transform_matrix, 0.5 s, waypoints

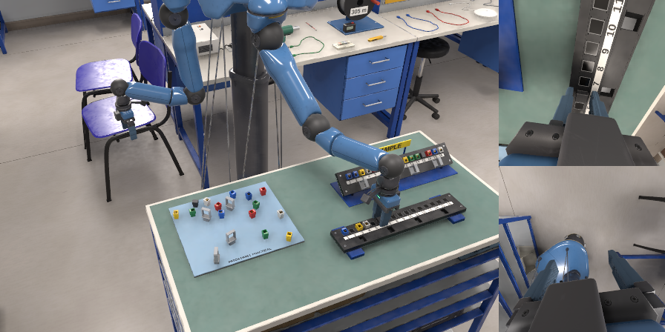R 271 -400 -7, 0 0 -100, -42 -91 0, 94. L 265 769 48, 0 0 -100, 58 82 0, 32. Base. Camera 1400 1024 1148, -65 -44 -62, -55 84 -3
right matrix: 0.906 -0.424 -0.001 0.271 -0.424 -0.906 -0.003 -0.400 0.000 0.003 -1.000 -0.007; gripper: 0.094
left matrix: -0.816 0.578 0.002 0.265 0.578 0.816 0.001 0.769 -0.001 0.002 -1.000 0.048; gripper: 0.032
base: 0.000 0.000 0.000

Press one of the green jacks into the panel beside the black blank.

right matrix: 0.906 -0.424 -0.001 0.271 -0.424 -0.906 -0.002 -0.400 0.000 0.003 -1.000 -0.007
left matrix: -0.816 0.578 0.002 0.267 0.578 0.816 0.001 0.766 -0.001 0.002 -1.000 0.068
